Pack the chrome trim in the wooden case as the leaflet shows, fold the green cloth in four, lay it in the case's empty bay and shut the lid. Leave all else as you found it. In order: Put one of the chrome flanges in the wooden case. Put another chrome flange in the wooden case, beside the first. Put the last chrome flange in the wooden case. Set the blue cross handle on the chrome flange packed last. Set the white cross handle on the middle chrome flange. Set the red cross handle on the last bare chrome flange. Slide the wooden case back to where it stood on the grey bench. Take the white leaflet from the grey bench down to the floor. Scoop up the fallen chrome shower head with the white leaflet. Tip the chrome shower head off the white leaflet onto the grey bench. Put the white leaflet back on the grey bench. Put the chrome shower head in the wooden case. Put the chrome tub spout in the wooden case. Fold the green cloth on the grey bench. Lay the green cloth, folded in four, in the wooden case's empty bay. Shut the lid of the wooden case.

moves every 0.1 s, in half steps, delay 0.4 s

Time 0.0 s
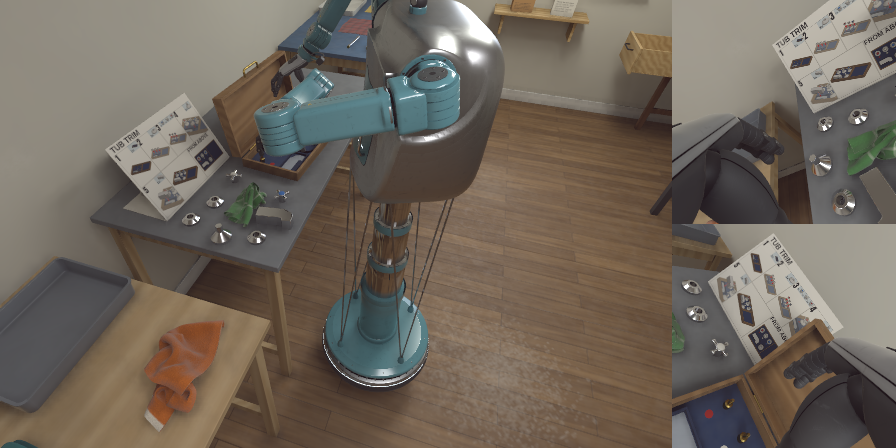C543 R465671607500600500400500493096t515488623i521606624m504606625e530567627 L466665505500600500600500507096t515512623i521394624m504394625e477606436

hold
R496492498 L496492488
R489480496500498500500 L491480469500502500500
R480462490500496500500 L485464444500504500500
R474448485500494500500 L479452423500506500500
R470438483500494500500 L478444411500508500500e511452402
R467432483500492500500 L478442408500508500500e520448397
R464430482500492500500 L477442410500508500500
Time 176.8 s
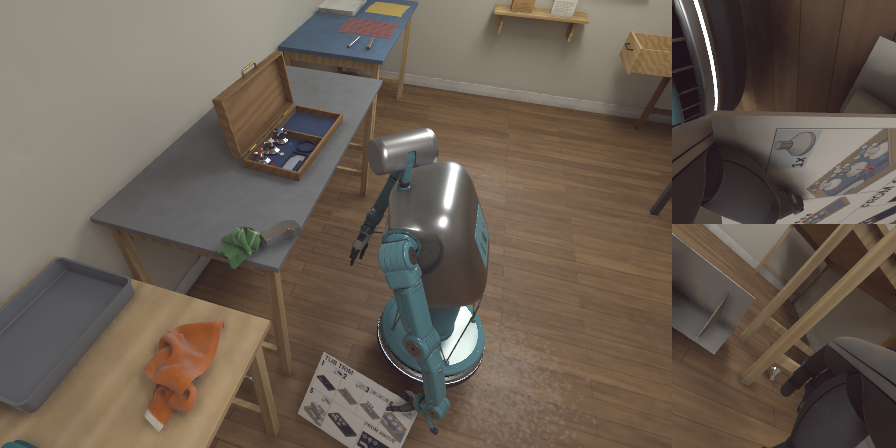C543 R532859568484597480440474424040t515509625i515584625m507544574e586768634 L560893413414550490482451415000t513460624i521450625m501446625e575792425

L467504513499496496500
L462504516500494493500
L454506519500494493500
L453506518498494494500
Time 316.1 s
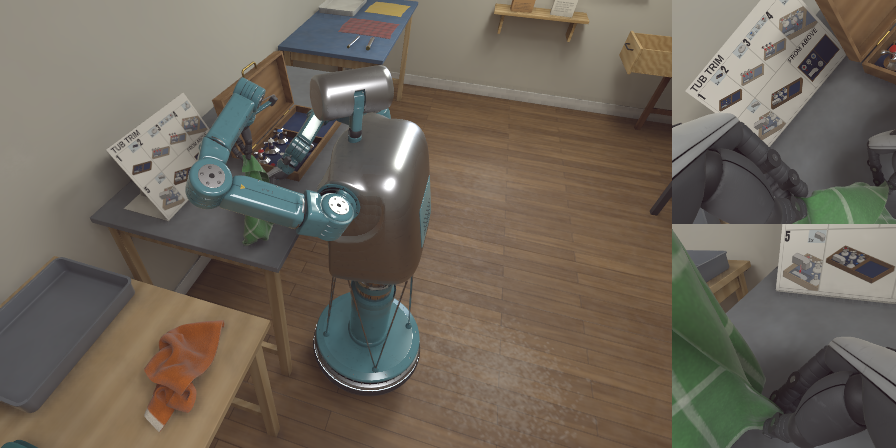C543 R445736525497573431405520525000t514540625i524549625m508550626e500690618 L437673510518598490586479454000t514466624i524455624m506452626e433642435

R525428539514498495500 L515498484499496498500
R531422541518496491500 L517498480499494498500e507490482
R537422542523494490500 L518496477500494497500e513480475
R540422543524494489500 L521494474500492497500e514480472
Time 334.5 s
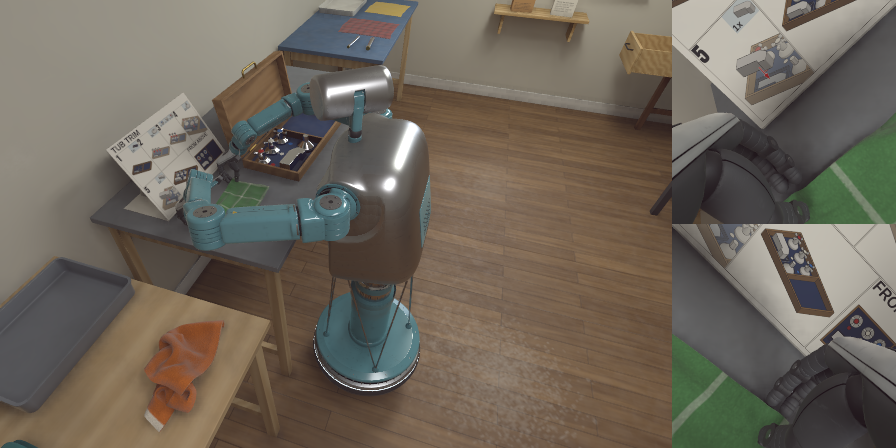C543 R406742569514599496406514531024t515528625i524567626m506567626e482676605 L386742507514599496594486469023t515472624i524435625m507433625e427675434

R499488506 L498490497
R498468514 L490470490
R502442519502500506500 L490442483502500506500
R508418521504500515500e527458529 L495416476505500514500e507458460
R514412519506498518500e534456532 L500412477506500518500e509456456
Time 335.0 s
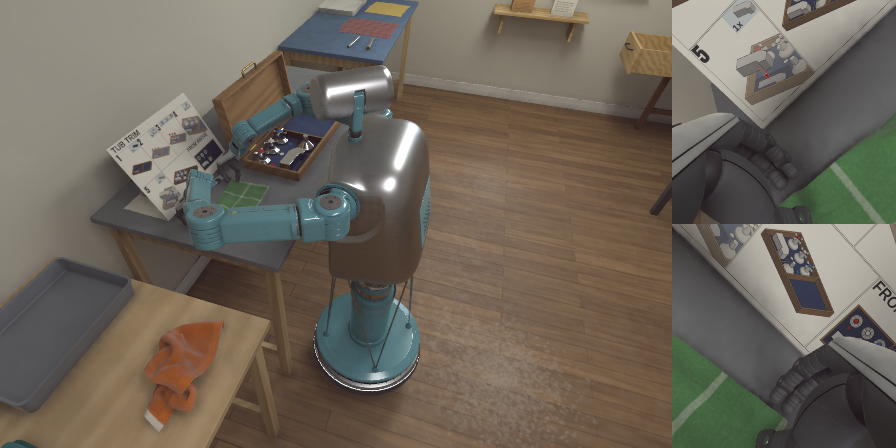C543 R406741570514599496406514531026t515527624i523567625m506568625e482676605 L386741507514599496594486469026t515474624i524432625m507432625e427674434

R514426515505500516500e529466525 L503426480505500516500e509466463
R509454508504500512500 L502454486503500510500e508480474
R504480505
L500496500501500502500
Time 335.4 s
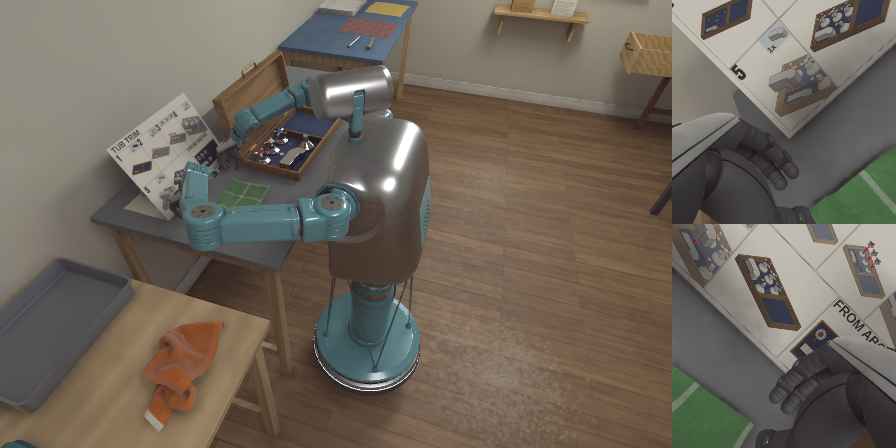C543 R407726574505600498405505531026t515527624i523567625m506568625e487668611 L384726503505600499595495469026t515474624i524432625m507432625e428667426

hold
L500500500
hold
hold
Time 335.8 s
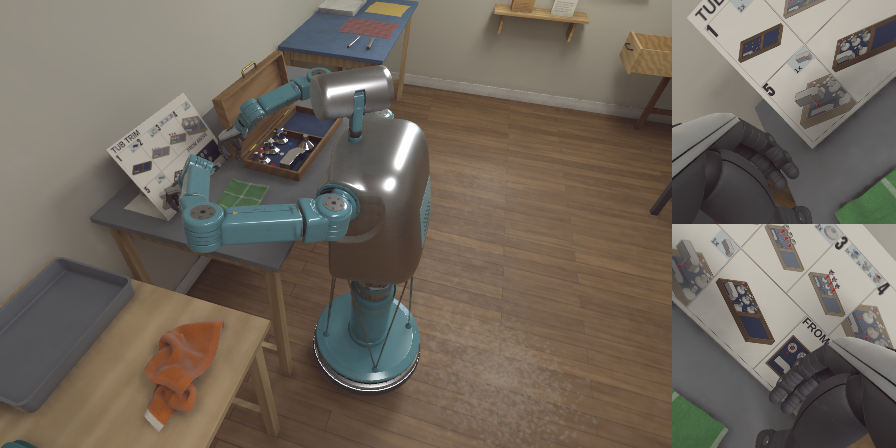C543 R408720575500600500405500531026t515527624i523567625m506568625e490666613 L384720501500600500595500469026t515474624i524432625m507432625e429664423

R503504488500488500500t500494500i500505500m500505500 L503504510500512500500t500506500i500494500m500494500
R508506474500476500500i500506500 L507506520500524500500
R513510460500462500500 L513510530500538500500
R515512451500452500500m500502500 L515510536500548500500
R519514446500448500500 L517512540500552500500
R519512446500448500500 L516514541500552500500e497506512
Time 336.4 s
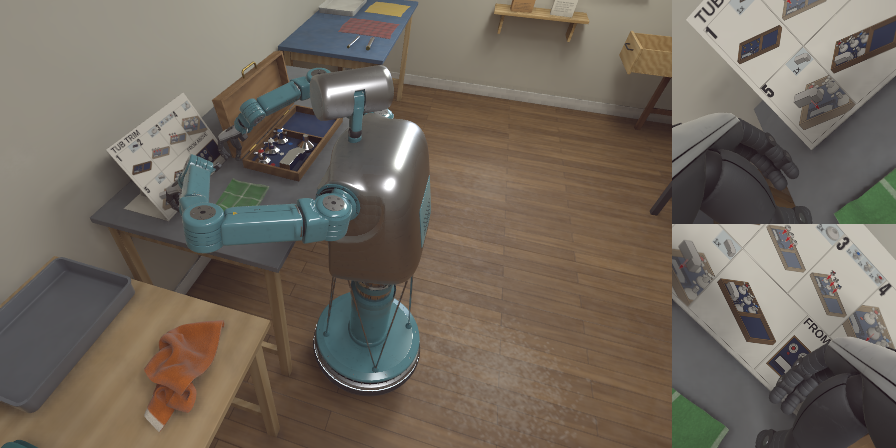C543 R409720573500600500403500525031t515524624i523570625m506570625e490666613 L384721502500600500593500463032t515476624i524429625m507429625e429665423

R518514444500448500500 L517514542500552500500t500500501
R516514445499446498500e494504495 L517512542500554500500
R518514444499446498500e492504493 L519514541501554502500
R517512447500448500500e487506490 L519514541501554502500
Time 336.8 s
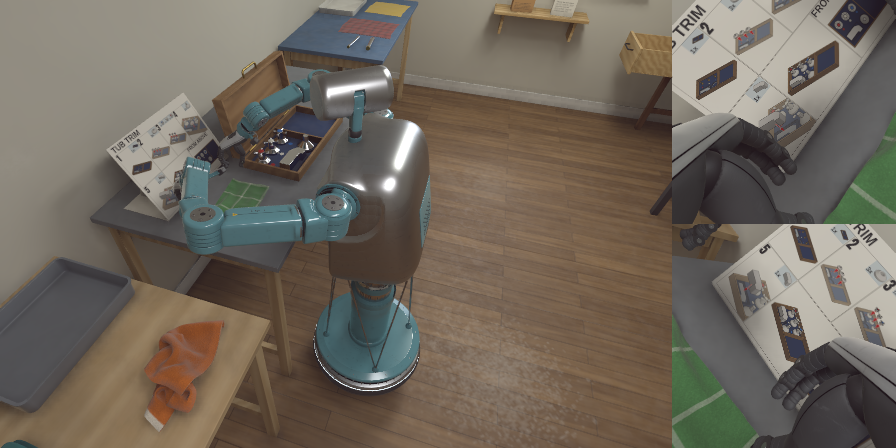C543 R412723563500600500400500491037t515521624i524573625m506573625e491669614 L388723510500600500575500434038t515479624i524426625m507427625e428667425

R518512444500448500500 L517514540500554500500
R518514444500446500500 L516514541500554500500
R519514446500446500500 L517514542500554500500
R517514447500446500500 L519514541500554500500
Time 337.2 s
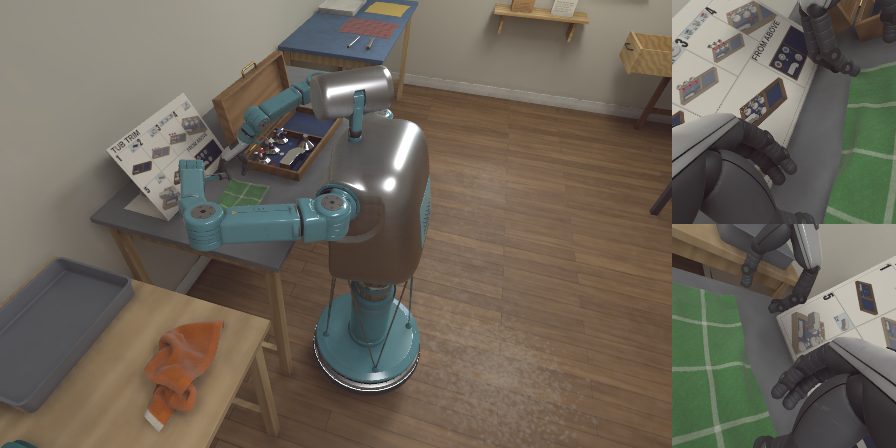C543 R416726551500600500411500454037t515521624i524573625m506573625e489670612 L391726519500600500545500411038t515480625i524426625m507427625e427671431

R517514447500446500500 L517512540500554503500
R517512447500448500500 L515512539500552503500
R515510456500458500500 L514510532500542500500
R510508467500468500500 L511510524500532500500
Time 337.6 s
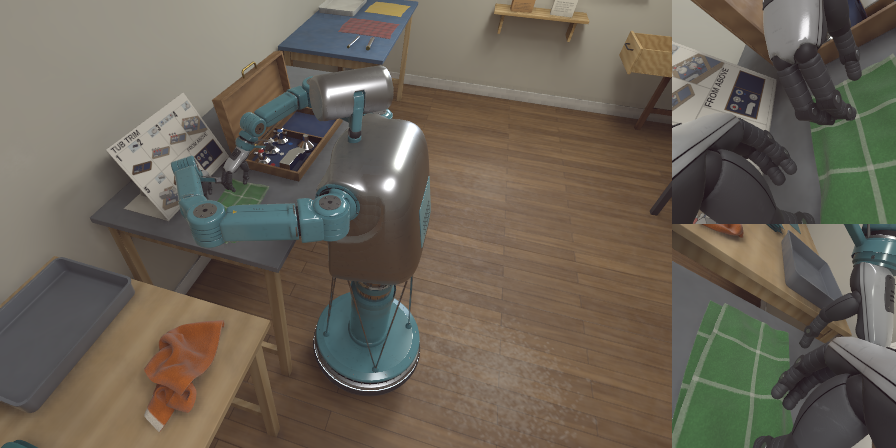C543 R420728540500600500435500424037t515521624i524573625m506573625e485674608 L395729528501600500507500400038t515479625i524426625m507426625e426677442

R506504481500482500500 L505504514501518502500
R502502493
L500500500
hold
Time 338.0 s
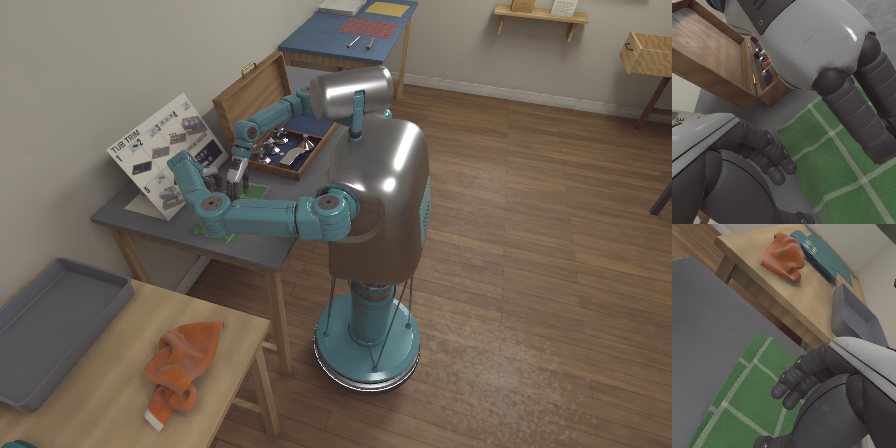C543 R423731530500600500464500407037t515521624i524573625m506573625e480678602 L398731535500600500474500403038t515479625i524426625m507426625e428681455

hold
hold
hold
L499500498
hold
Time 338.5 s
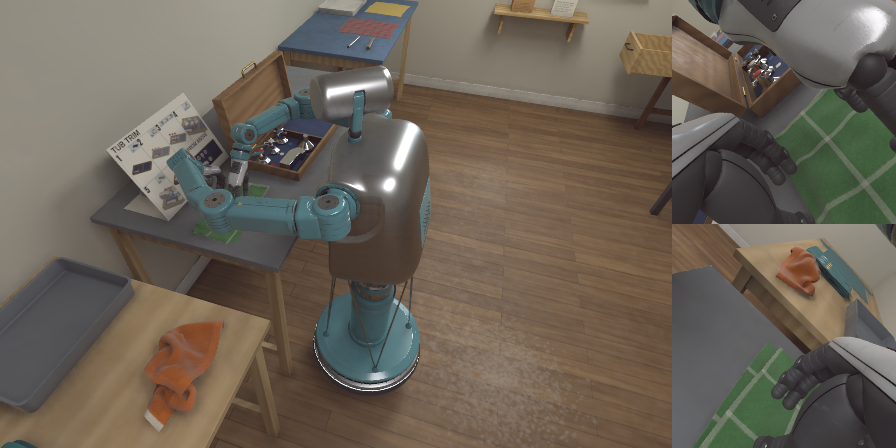C543 R423731528500600500469500405037t515521624i524573625m506573625e479679601 L399731536500600501469500405038t515479625i524426625m507426625e428681456

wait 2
R500518503e500502500 L500516500497500500500
R500536503e502512499 L501536502
R500548503e500522497 L501550502
R500552500e502526496 L500552500
R502544499 L500542500
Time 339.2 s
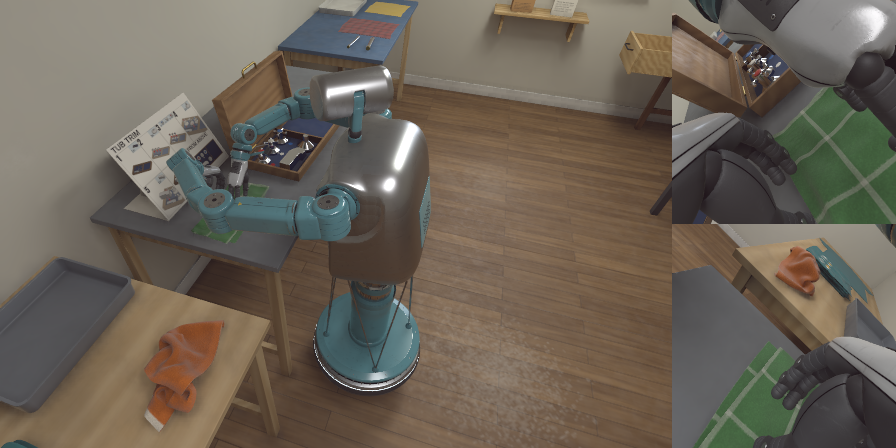C543 R423732528500600500469500405037t515521624i524573625m506573625e479679601 L399732536500600500469500405038t515479625i524426625m507426625e428682456

R500528500 L500526500
R500516500 L502516499
R500510500 L500510500
R500506500 L500506500
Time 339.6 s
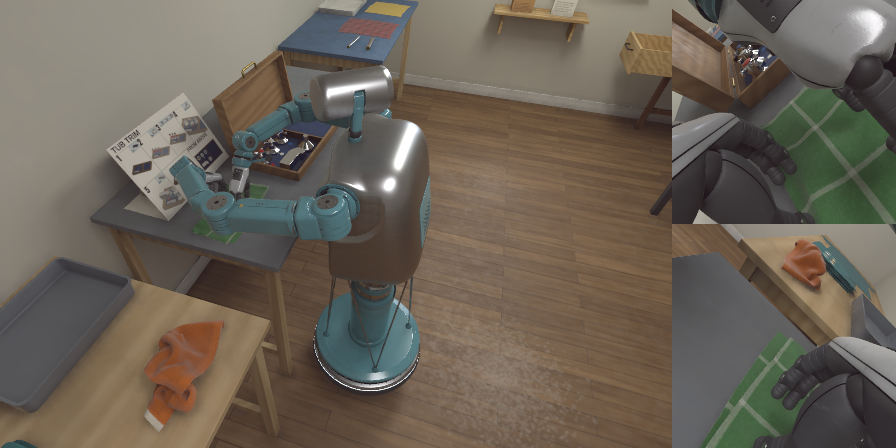C543 R423741528500600500469500405037t515521624i523573625m506573625e480684601 L399742536500600499469499405038t515479625i524426625m507426625e429687458

hold
hold
Lt500500499
hold
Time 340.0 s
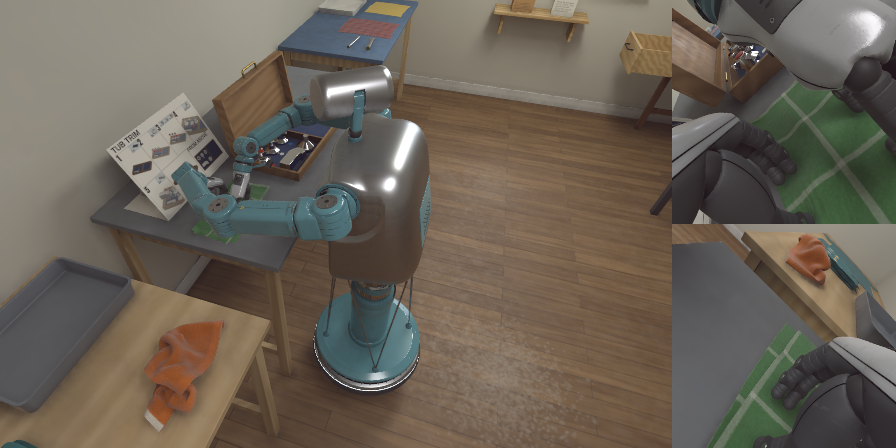C543 R423744528500600500469500405037t515521624i523573625m506573625e480685600 L399744536500600499469499405038t515480625i524427625m507427625e430688458

R500506500t500499500i501501500 L500506500
Rt500505500i500495500m500495500 Lt500496500i500504500m500504500
hold
Rm500495500 Li500504500m500504500
Rt500504500i500495500m500495500 L499506498t500496500i500504500m500504500
Rt500504500i500495500m500495500 Li500504500m500504500
Rt500504500i500495500m500495500 Lt500496500i500504500m500504500
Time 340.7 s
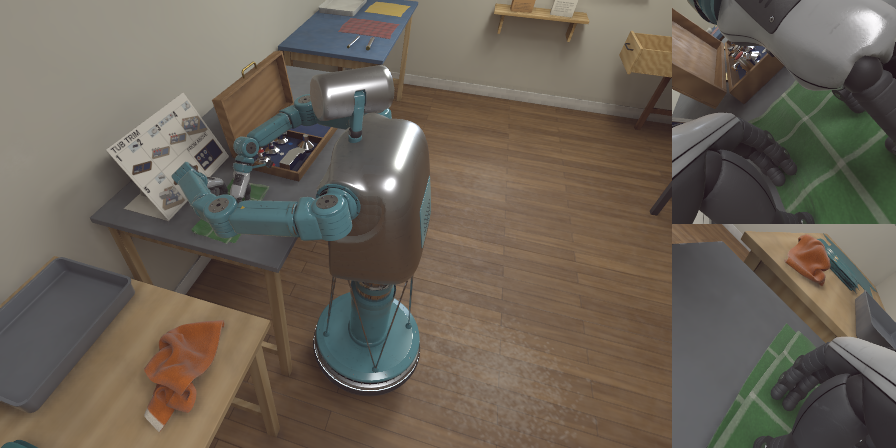C543 R423744528500600500469500405032t515523624i524570625m506570625e480685600 L399744536500600500469500405033t515477624i524429625m507430625e430688458

Rt500505500i500495500m500495500 Lt500496500i500504500m500504500
Rt500505500i500495500m500495500 Lt500496500i500504500m500504500
Rt500505500i500495500m500495500 Lt500496500i500504500m500504500
Rt500505500i500495500m500495500 Lt500496500i500504500m500504500
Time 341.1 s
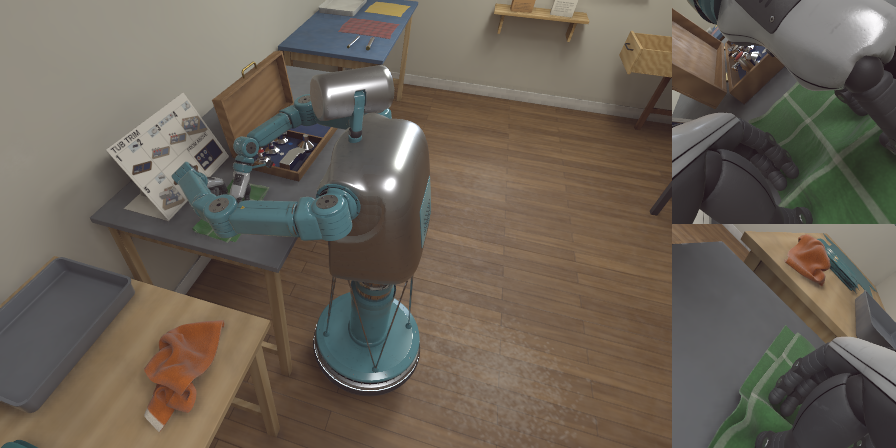C543 R423744528500600500469500405023t515526624i524565625m506564625e480685600 L399744536500600500469500405025t515474624i524433625m507434625e430688458

Rt500506500i500494500m500495500 Lt500496500i500504500m500504500
Rt500506500i500494500m500495500 Lt500496500i500504500m500504500
Rt500506500i500494500m500494500 Lt500496500i500504500m500505500
Rt500503499i500494499m500494499 Lt500495500i500504500m500505500
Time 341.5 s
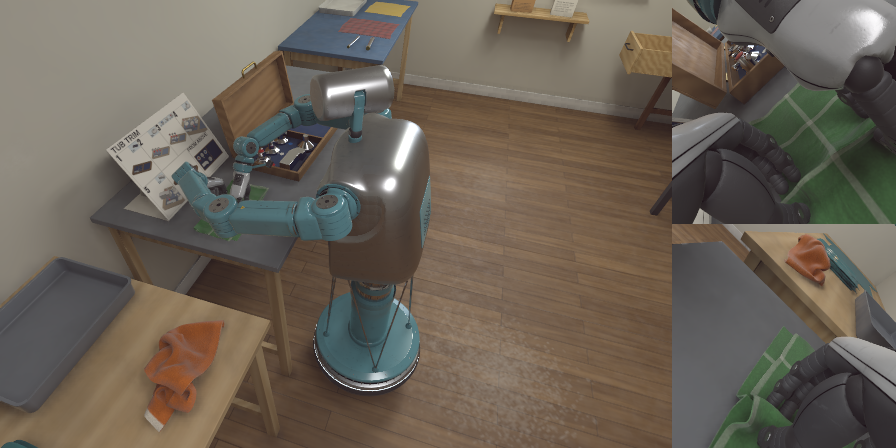C543 R423744528500600500469500405013t515531625i524559626m506558626e480685600 L399744536500600500469500405016t515470624i524437625m507439625e430688458

Ri500493499m500493499 Lt500495500i500504500m500505500
Ri500493499m500499499 Lt500494500i500504500m500505500
R501508502t501507498i499499499m500498499 Lt500495499i500505500m500501500
Rt501513497i498498499m499496498 Lt500498499i500505500
